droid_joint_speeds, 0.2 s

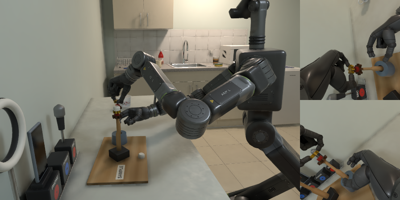R joints 50 -3 -66 72 -12 -24 136, 557 250 94, 16 96 -21, 99 -16 0, 42, tips 15 18 124, 24 75 125, 6 75 125, -10 40 67, -22 39 60. L joints 61 50 -36 104 50 -80 -13, 571 310 198, 32 37 -87, -78 63 -2, 13, tips 18 -27 107, 17 -65 108, 6 -45 64, -10 -43 56, -22 -42 51. Torso joints 269. Base. Camera 146 1078 453, 32 -91 -27, -95 -33 -1

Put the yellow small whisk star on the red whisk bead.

[0.00, 0.00, 0.00, 0.00, 0.00, 0.00, 0.00, 0.56, 0.000, 0.000, 0.000, 0.000, 0.000, 0.000, 0.000, 0.000, 0.000, 0.000, 0.000, 0.000, 0.000, 0.000, 0.000, -0.05, 0.01, -0.01, -0.01, -0.02, 0.06, 0.00, 1.00, 0.000, 0.000, 0.000, 0.000, 0.000, 0.000, 0.000, 0.000, 0.000, 0.000, 0.000, 0.000, 0.000, 0.000, 0.000, 0.000, 0.000, 0.000, 0.00]
